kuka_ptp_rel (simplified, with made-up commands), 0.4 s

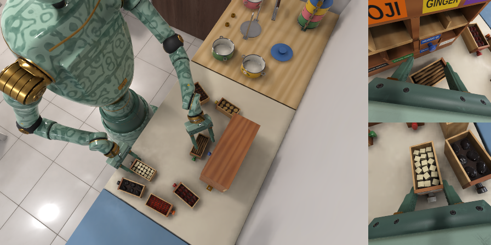R joints -26 19 -9 121 12 -57 37, 335 -257 24, 66 1 -75, 1 -100 0, 55. L joints 41 9 -55 75 39 -56 31, 570 -19 86, 56 -41 -72, -58 -81 1, 72. Torso joints 412. Base. Camera 656 -298 1090, -20 30 -93, 86 51 -2

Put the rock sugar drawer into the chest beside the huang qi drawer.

R: PTP_REL {A1 1.18, A2 -0.83, A3 -0.41, A4 0.40, A5 -0.06, A6 -1.26, A7 0.07}
R: GRIP(45.4)
L: PTP_REL {A1 6.87, A2 6.95, A3 -6.36, A4 -7.22, A5 39.28, A6 6.91, A7 -46.00}
